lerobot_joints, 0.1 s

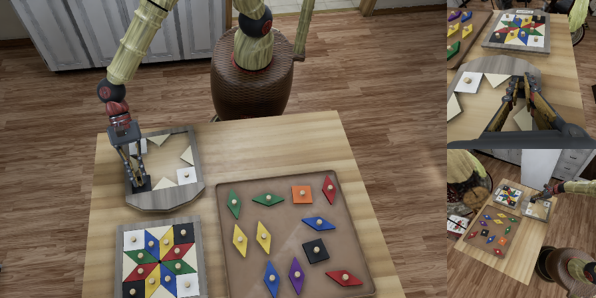R joints 41 24 23 86 64 46 67, 677 -315 54, 64 30 -70, 43 -90 0, 13. Torso joints 64. Base. Camera 1160 16 1025, -54 -7 -84, -11 99 -1
{"j1.pos": 40.5, "j2.pos": 23.5, "j3.pos": 23.3, "j4.pos": 85.9, "j5.pos": 64.1, "j6.pos": 46.2, "j7.pos": 67.3, "grip.pos": 10, "t1.pos": 64.3, "forward.pos": 0.0, "left.pos": 0.0, "turn_left.pos": 0.0}

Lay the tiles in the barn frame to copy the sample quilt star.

{"j1.pos": 40.5, "j2.pos": 23.7, "j3.pos": 23.3, "j4.pos": 85.8, "j5.pos": 64.0, "j6.pos": 46.2, "j7.pos": 67.5, "grip.pos": 19, "t1.pos": 64.3, "forward.pos": 0.1, "left.pos": 0.0, "turn_left.pos": 0.0}
